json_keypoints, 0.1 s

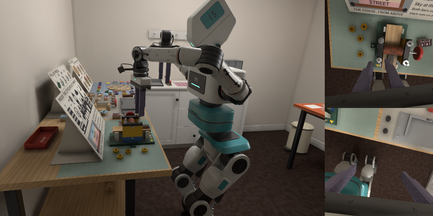R 262 -216 1082, 0 0 -100, 0 -100 0, 128. L 484 137 1000, 0 0 -100, 17 -99 0, 34. Base. Camera 676 1054 1327, -30 -90 -31, -95 29 5
{"right": {"points": [261.4, -216.6, 1201.8, 261.6, -142.4, 1081.9, 261.4, -290.4, 1081.7]}, "left": {"points": [483.8, 137.3, 1119.5, 488.4, 110.6, 999.6, 479.2, 163.7, 999.5]}, "base": [0.0, 0.0, 0.000]}

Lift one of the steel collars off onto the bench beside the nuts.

{"right": {"points": [261.3, -216.7, 1201.8, 261.6, -142.5, 1081.9, 261.3, -290.5, 1081.7]}, "left": {"points": [484.0, 136.9, 1102.1, 488.3, 110.1, 982.1, 479.1, 163.2, 982.0]}}
